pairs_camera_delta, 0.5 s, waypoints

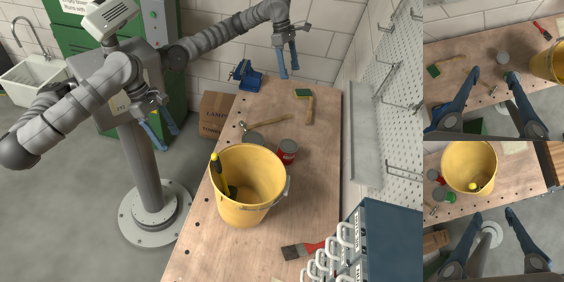R -135 -8 876, 39 74 56, -42 68 -60, 58. L 312 -280 1112, 31 81 49, -66 55 -51, 68. Camera 1045, 1 -66 -75

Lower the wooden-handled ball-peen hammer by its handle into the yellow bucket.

R: position x=+0 y=+0 z=+0 | L: position x=+31 y=+11 z=+63 rotation rx=+0.6 ry=-10.1 rz=-10.7
